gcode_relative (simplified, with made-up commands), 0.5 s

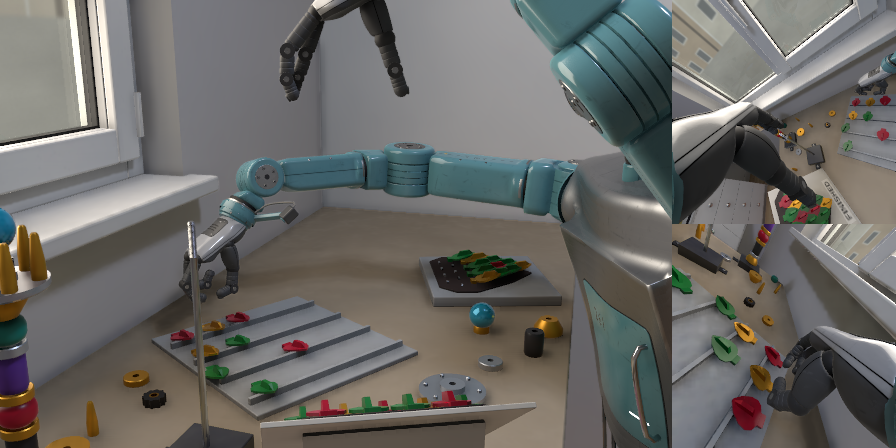R 763 -215 56, 4 9 -100, 80 59 8, 9, tips 18 30 107, 18 64 108, 6 44 74. L 561 87 416, 0 0 -100, -100 0 0, 96, tips 15 12 123, 21 -106 124, 4 -106 125. Base. Camera 618 846 464, -5 -96 -26, -100 6 -1

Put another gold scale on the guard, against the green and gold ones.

T1 G91 G1 X5.1 Y3.7 Z-17.2 A0.1 B0.0 C-0.9 S9.6
